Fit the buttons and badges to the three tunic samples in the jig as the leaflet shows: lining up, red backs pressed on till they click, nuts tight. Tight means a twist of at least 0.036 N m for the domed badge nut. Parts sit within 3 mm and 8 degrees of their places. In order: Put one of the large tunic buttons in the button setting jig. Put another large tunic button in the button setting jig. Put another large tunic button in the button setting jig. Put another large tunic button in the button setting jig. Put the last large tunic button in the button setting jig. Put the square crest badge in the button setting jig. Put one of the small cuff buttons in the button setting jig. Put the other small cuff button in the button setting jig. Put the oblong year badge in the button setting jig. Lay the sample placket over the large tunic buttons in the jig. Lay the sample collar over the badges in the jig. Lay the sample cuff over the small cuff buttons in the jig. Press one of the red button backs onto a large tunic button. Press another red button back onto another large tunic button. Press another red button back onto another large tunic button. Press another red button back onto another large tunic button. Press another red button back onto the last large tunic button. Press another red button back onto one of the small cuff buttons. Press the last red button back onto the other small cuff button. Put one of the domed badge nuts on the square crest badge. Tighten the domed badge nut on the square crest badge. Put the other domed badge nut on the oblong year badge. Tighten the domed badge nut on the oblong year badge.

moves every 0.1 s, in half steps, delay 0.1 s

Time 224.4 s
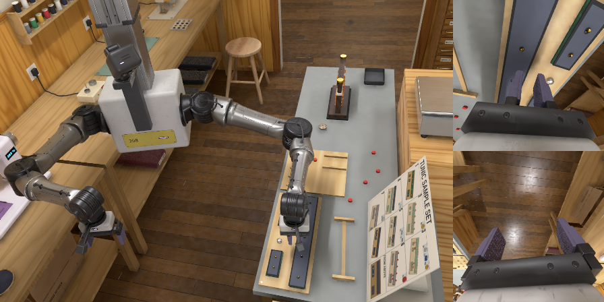C542 R373758436500600500400500499094e305723480 L524801456502600499401502511022e535751538

L585500574500484500500
L585500572500484502500
L585500574501484502500
L585500574502484500500
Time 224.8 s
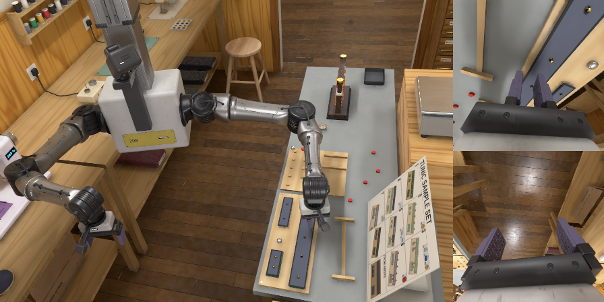C542 R373758436500600500400500499094e305723480 L543801472501600499400501499022e540744554

L585500574500484500500
L585500574500484502500
L585500574500484502500
L584500570500484500500
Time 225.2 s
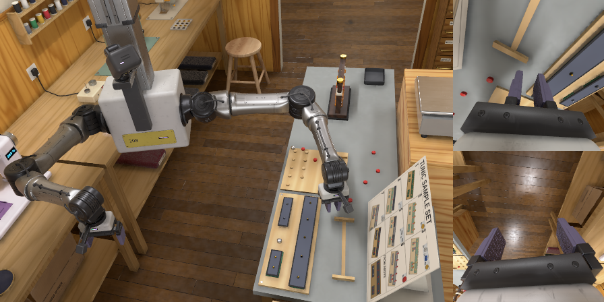C542 R373758436500600500400500499094e305723480 L561801489500600500401500487022e542736566

L573502563500486500500
L557506551502488500500
L537514532502492500500
L519518515
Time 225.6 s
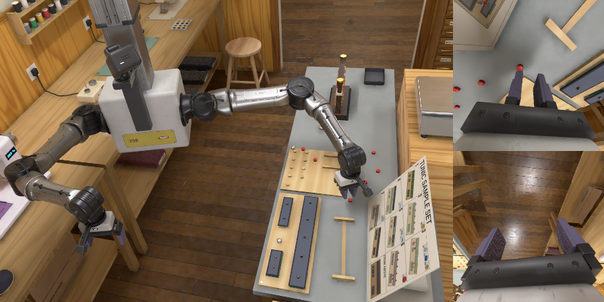C542 R373758436500600500400500499094e305723480 L577802503500600500403500476022e542732572

L507520506
L501520502
L500516500
L500512500
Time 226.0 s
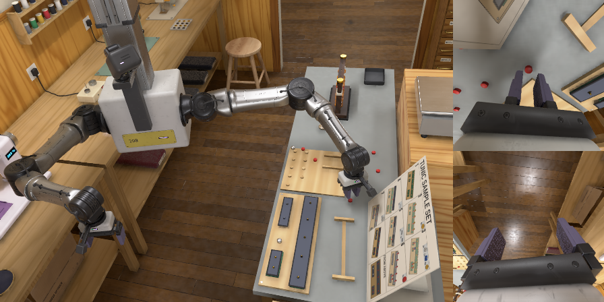C542 R373758436500600500400500499094e305723480 L580806505500600500403500475022e542732572

L500508500
hold
hold
hold
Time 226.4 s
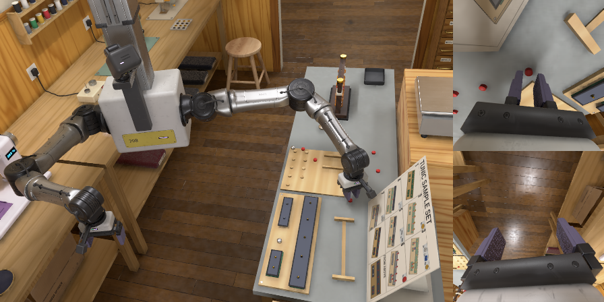C542 R373758436500600500400500499094e305723480 L580807505500600500403500475022e542733571

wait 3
L499502498
L499508498
L500516498
L500524500
L500524500
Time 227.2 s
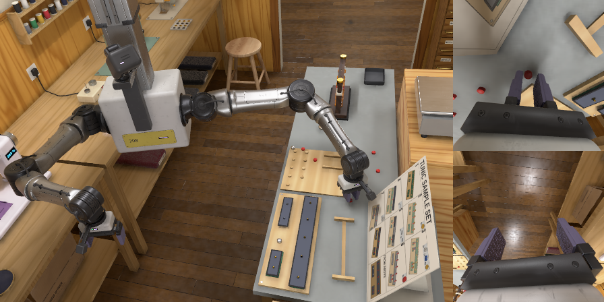C542 R373758436500600500400500499094e305723480 L580810504500600500403500475022e542734570

L500520500
L500514500
L500508500
hold
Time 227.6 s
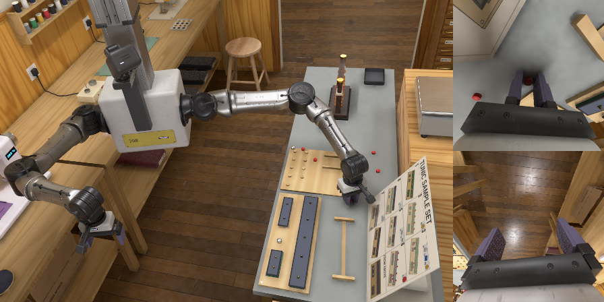C542 R373758436500600500400500499094e305723480 L580814504500600500403500475022e542735569

hold
L500500500500500500486
hold
hold
hold
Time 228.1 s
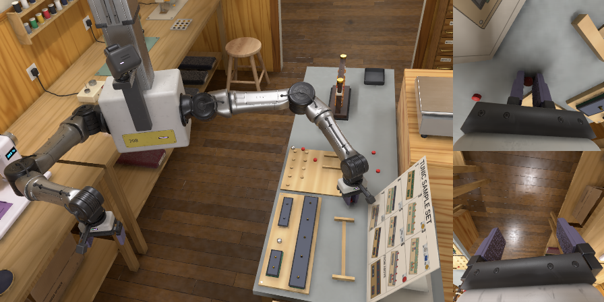C542 R373758436500600500400500499094e305723480 L580814504500600500403500475015e542735569

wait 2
L500498500500500500494
L500486500
L500470500
L500448500
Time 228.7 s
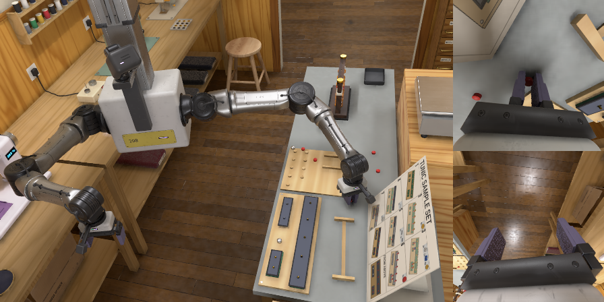C542 R373758436500600500400500499094e305723480 L580813504500600500403500475015e542735569

L498432500
L484446498e501488523
L464470497
L435490494
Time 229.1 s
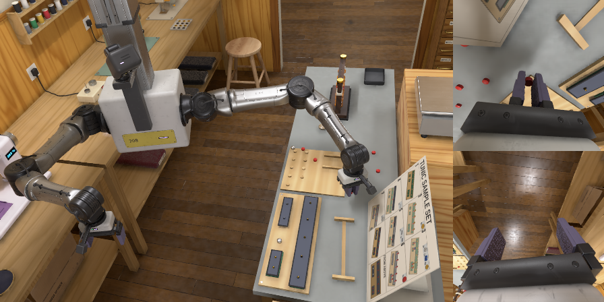C542 R373758436500600500400500499094e305722480 L578801504500600500403500475015e542731573

L411500494
L395500493
L391500492
L401502492
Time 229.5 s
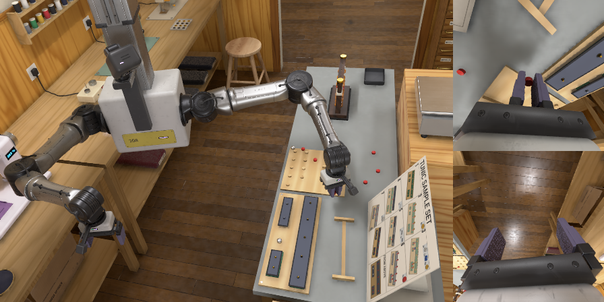C542 R373758436500600500400500499094e305722480 L561800503500600500403500475015e541728578

L415504493
L444508494
L472510497
L490512500
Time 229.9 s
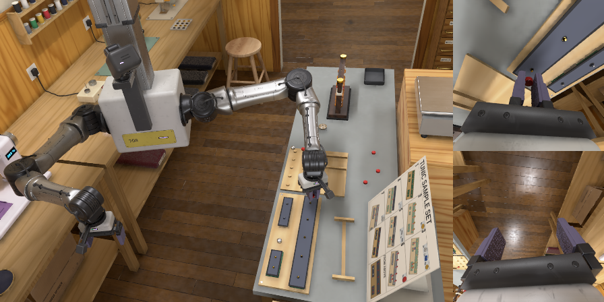C542 R373758436500600500400500499094e305722480 L543800502500600500403500475015e541727579

L498512500
L500510500
L500506500
L500504500
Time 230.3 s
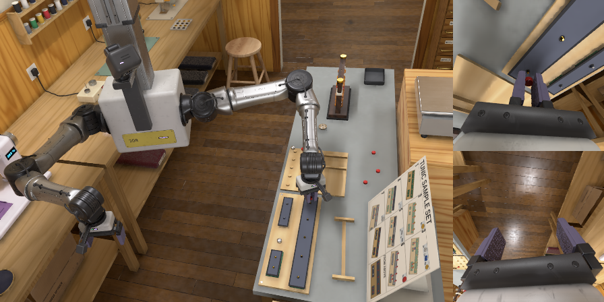C542 R373758436500600500400500499094e305722480 L541803501500600500403500475015e541728578

hold
hold
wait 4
L502502500
L502504500
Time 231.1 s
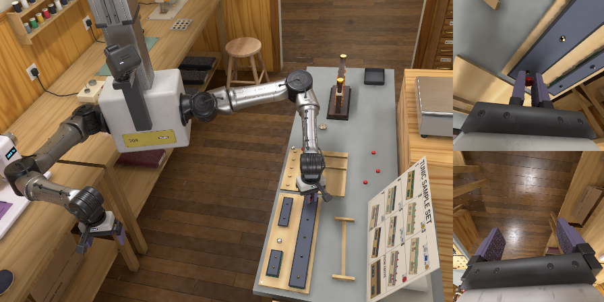C542 R373758436500600500400500499094e305722480 L541803501500600500403500475015e541728578

L502508500
L500512500
L500516500
L500516500
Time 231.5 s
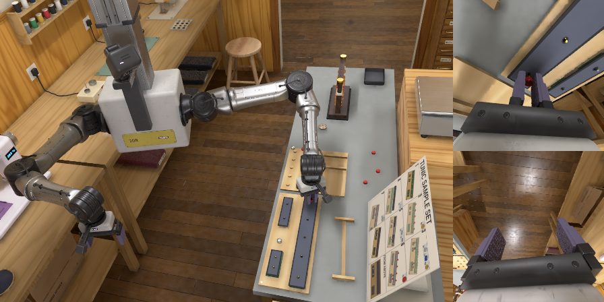C542 R373758436500600500400500499094e305722480 L542805502500600500403500475015e541728577

L500514500
L500510500
L500506500
L500504500
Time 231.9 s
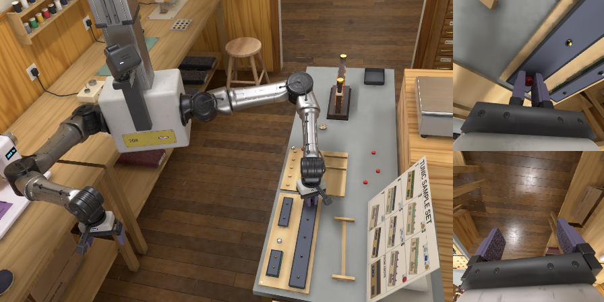C542 R373758436500600500400500499094e305722480 L542808502500600500403500475015e542729576

hold
hold
hold
L500504500
L500508500
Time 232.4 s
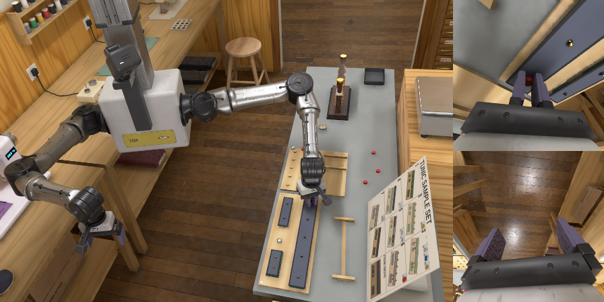C542 R373758436500600500400500499094e305722480 L542808502500600500403500475015e542729576

L500510500
L498512500
L500512500
L500514502
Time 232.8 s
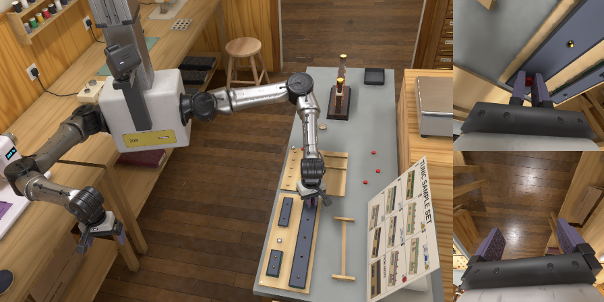C542 R373758436500600500400500499094e305722480 L542809501500600500403500475015e542729576

hold
L500512502
L500508502
L500504502
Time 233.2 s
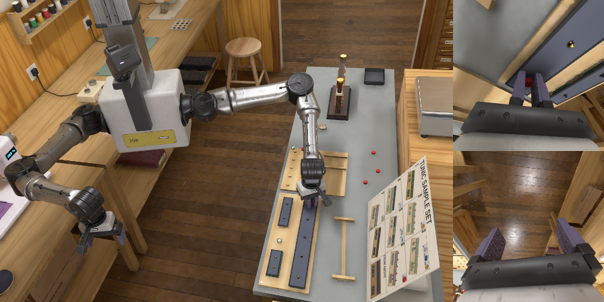C542 R373758436500600500400500499094e305723480 L542809501500600500403500475015e542729576

L500500502
L500494502
hold
L500496500
hold
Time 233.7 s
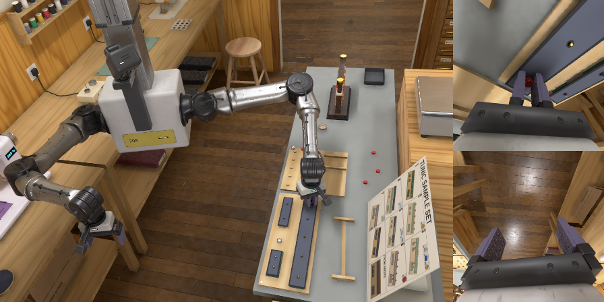C542 R373758436500600500400500499094e305723480 L542809502500600500403500475015e542729576

hold
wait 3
L500502500
L500504500
L500506500
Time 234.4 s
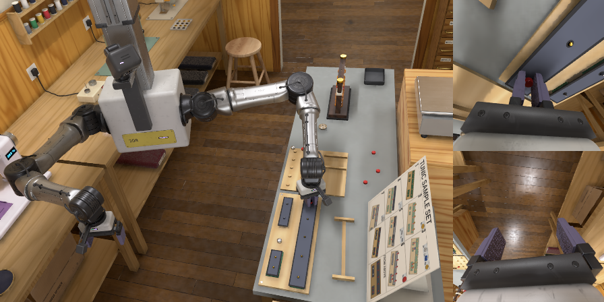C542 R373758436500600500400500499094e305722480 L542809502500600500403500475015e542729576

L500504500500500500510
L500502500500500500506
hold
hold
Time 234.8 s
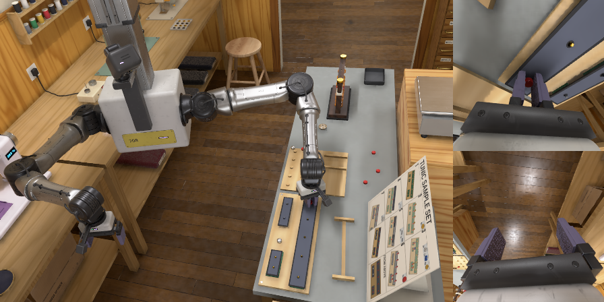C542 R373758436500600500400500499094e305722480 L542809502500600500403500475015e542729576

hold
hold
L500498500
L500488500
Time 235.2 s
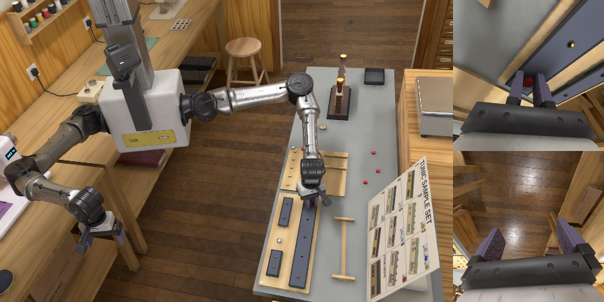C542 R373758436500600500400500499094e305722480 L542810502500600500403500475021e542729576

L500474500
L501462504
L505460514500500500503
L510474535
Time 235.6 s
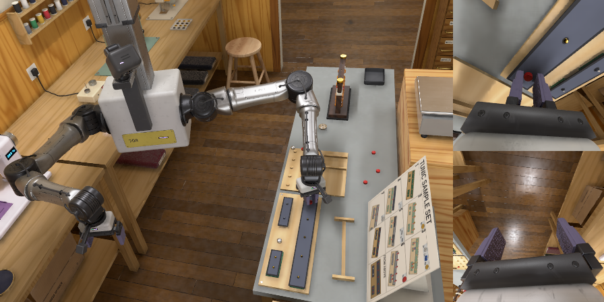C542 R373758436500600500400500499094e305722480 L541804502500600500403500475021e541728578

L513490557e490470547
L517498580e485462562
L522500596
L524500603
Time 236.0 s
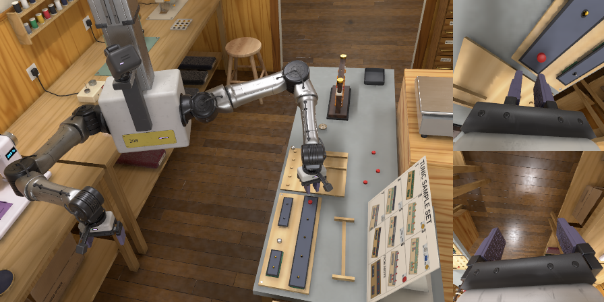C542 R373758436500600500400500499094e305723480 L544801513500600500403500475024e539721588

L524500603
L524500605500502500500
L524500605e465468566
L524500603
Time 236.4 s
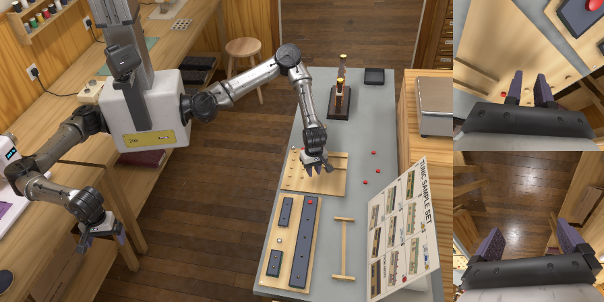C542 R373758436500600500400500499094e305723480 L550801536500600500403500475024e533710602

L523500598
L519502581
L514506561
L508510535
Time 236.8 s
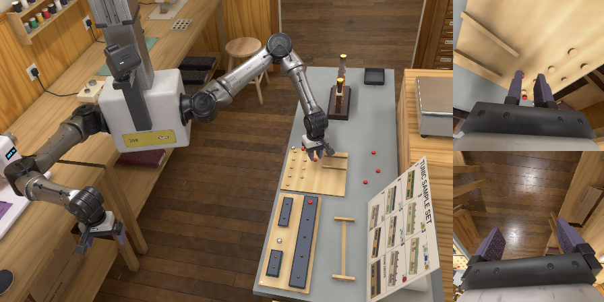C542 R373758436500600500400500499094e305723480 L554801557500600500403500476024e525705615

L504514516
L503514505
L500512500
L500510500
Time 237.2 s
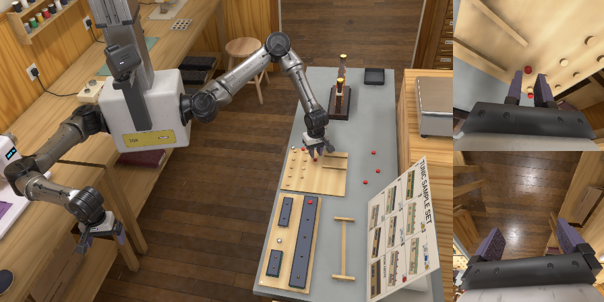C542 R373758436500600500400500499094e305723480 L556804562500600500403500476024e524705616

L500508500
hold
hold
L500500500
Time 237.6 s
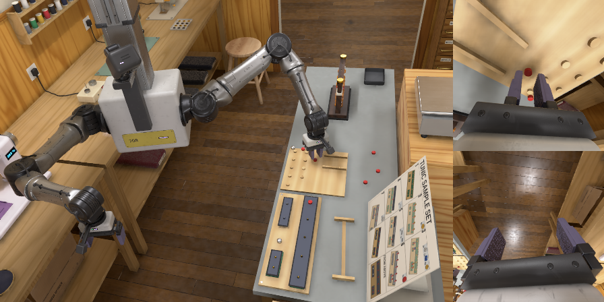C542 R373758436500600500400500499094e305722480 L556805562500600500403500476024e525706616

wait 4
L500504500
L502508500500498500500
L502516500
L500522500
L498524500
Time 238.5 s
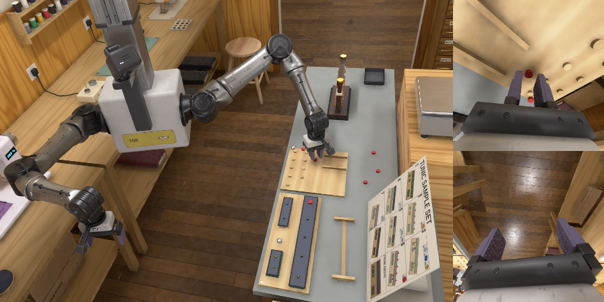C542 R373758436500600500400500499094e305722480 L556807562500600500403500475024e526706615

L500520500
L500514500
hold
L500502500
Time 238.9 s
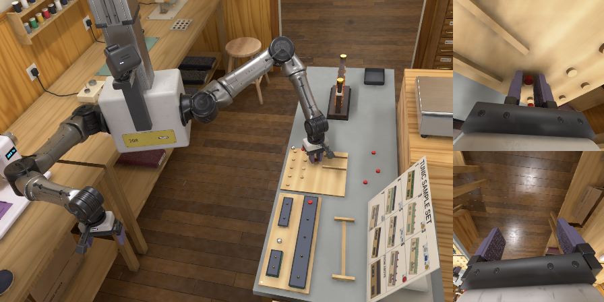C542 R373758436500600500400500499094e305722480 L556812562500600500403500475024e527708613

L500502500500500500485
hold
hold
hold
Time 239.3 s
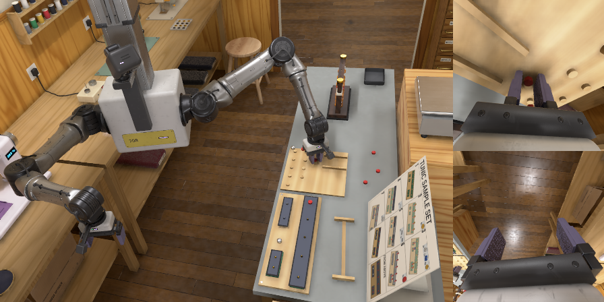C542 R373758436500600500400500499094e305722480 L556812562500600500403500475024e528708613

hold
hold
L500498500
L500488500500500500494
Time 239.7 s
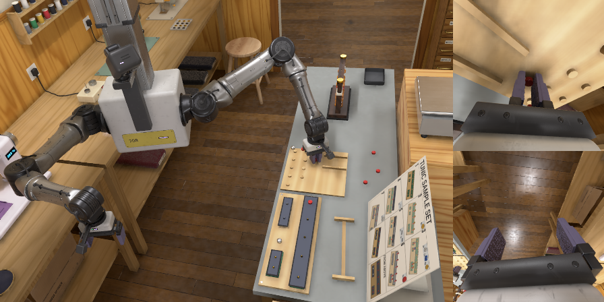C542 R373758436500600500400500499094e305722480 L556812562500600500403500475015e528708613

L500474500e487492518
L500452500
L499440496
L496454483
